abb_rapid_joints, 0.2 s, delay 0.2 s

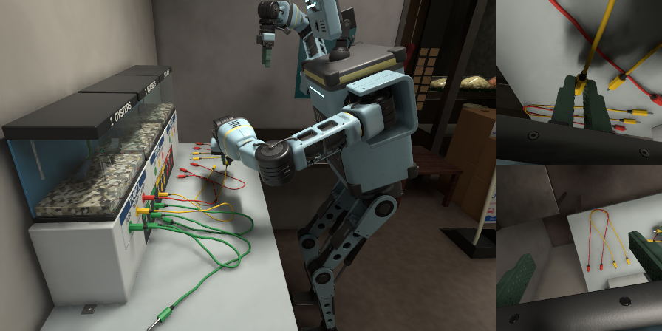R joints 23 126 34 119 -40 98 -136, 295 -316 401, 0 0 -100, 0 100 0, 110. L joints 88 22 -79 94 83 -67 -27, 471 -31 48, -4 -49 -87, 100 -8 0, 11. Torso joints 456. Base. Camera 479 1061 545, -8 -90 -42, -100 7 3
T_ROB_R: MoveAbsJ [22.7,126.3,34.2,119.2,-40.5,97.6,-136.3], vmax, fine, tool0;
T_ROB_R: g_MoveTo 110.0;
T_ROB_L: MoveAbsJ [88.1,21.9,-78.7,94.2,82.8,-67.1,-27.3], vmax, fine, tool0;
T_ROB_L: g_MoveTo 11.5;
Set_torso [456.3];
Set_base [0.0,0.0,0.0];

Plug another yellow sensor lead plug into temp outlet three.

T_ROB_L: MoveAbsJ [88.8,25.7,-77.3,97.5,75.8,-66.1,-9.1], vmax, fine, tool0;
T_ROB_L: g_MoveTo 0.5;
